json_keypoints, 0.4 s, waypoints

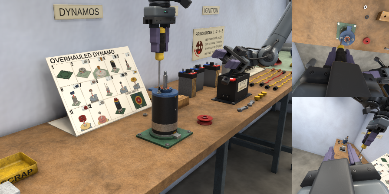R 389 57 276, 11 98 15, 85 -18 50, 44. L 558 169 312, -2 3 -100, -24 -97 -3, 30. Base. Camera 143 942 427, 49 -82 -30, -86 -52 -1
{"right": {"points": [375.7, -60.4, 257.2, 362.2, 63.0, 259.5, 416.5, 51.7, 291.7]}, "left": {"points": [560.5, 165.7, 432.4, 551.9, 145.3, 311.8, 563.7, 193.7, 313.1]}, "base": [0.0, 0.0, 0.000]}

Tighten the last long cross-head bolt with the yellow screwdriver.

{"right": {"points": [374.7, -61.1, 257.5, 361.5, 62.4, 259.5, 415.8, 51.0, 291.7]}, "left": {"points": [557.3, 165.6, 428.5, 549.7, 165.6, 308.3, 568.1, 173.5, 308.8]}, "base": [0.1, 0.0, 0.000]}
